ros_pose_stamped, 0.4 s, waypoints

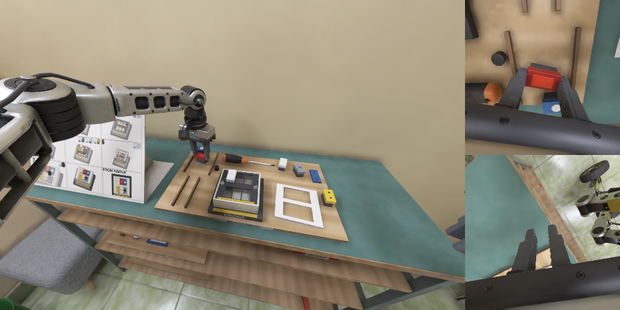R 305 -343 941, 0 0 -100, -94 35 0, 18. L 558 205 855, 0 0 -100, 29 96 0, 43. Base. Camera 126 14 1208, 78 13 -61, 17 -99 0
right_pose: {position: {x: 0.3048, y: -0.3430, z: 0.9409}, orientation: {x: -0.569, y: 0.822, z: 0.002, w: 0.002}}
right_gripper: {position: 0.0176}
left_pose: {position: {x: 0.5584, y: 0.2049, z: 0.8551}, orientation: {x: 0.146, y: 0.989, z: 0.000, w: 0.002}}
left_gripper: {position: 0.0427}
base: {forward: 0.0000, left: 0.0000, turn_left: 0.000}

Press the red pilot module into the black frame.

right_pose: {position: {x: 0.3046, y: -0.3431, z: 0.9409}, orientation: {x: -0.569, y: 0.822, z: 0.002, w: 0.002}}
left_pose: {position: {x: 0.5378, y: 0.1736, z: 0.9116}, orientation: {x: 0.286, y: 0.958, z: 0.002, w: 0.002}}
left_gripper: {position: 0.0327}
base: {forward: -0.0005, left: 0.0000, turn_left: 0.000}
